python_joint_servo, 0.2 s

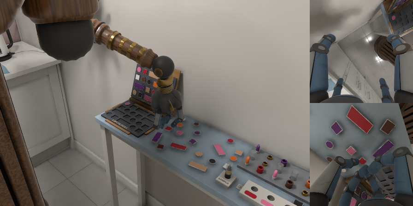R joints -49 85 121 131 127 70 3, 511 -311 45, 19 -2 -98, 8 100 0, 24, tips 0 -22 179, 34 0 132, 0 22 179, 17 0 149. L joints 54 99 -87 110 -80 90 -34, 642 257 329, 0 0 -100, 0 -100 0, 195, tips 0 110 179, 110 0 179, 0 -110 179, -110 0 179. Torso joints 417. Base. Camera -353 -693 709, 76 39 -52, 46 -89 0
right.servo_j([-0.862, 1.488, 2.107, 2.286, 2.211, 1.217, 0.055])
right.gripper.move(0.024)
right.move_thumb(0.000, -0.022, 0.179)
right.move_index(0.034, 0.000, 0.132)
right.move_middle(0.000, 0.022, 0.179)
right.move_ring(0.017, 0.000, 0.149)
left.servo_j([0.947, 1.736, -1.518, 1.919, -1.399, 1.562, -0.595])
left.gripper.move(0.195)
left.move_thumb(0.000, 0.110, 0.179)
left.move_index(0.110, 0.000, 0.179)
left.move_middle(0.000, -0.110, 0.179)
left.move_ring(-0.110, 0.000, 0.179)
torso.move(0.417)
base.move(0.000, 0.000, 0.000)

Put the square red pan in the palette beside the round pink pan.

right.servo_j([-0.860, 1.469, 2.130, 2.265, 2.238, 1.206, 0.057])
right.gripper.move(0.025)
right.move_index(0.035, 0.000, 0.132)
right.move_middle(0.000, 0.022, 0.178)
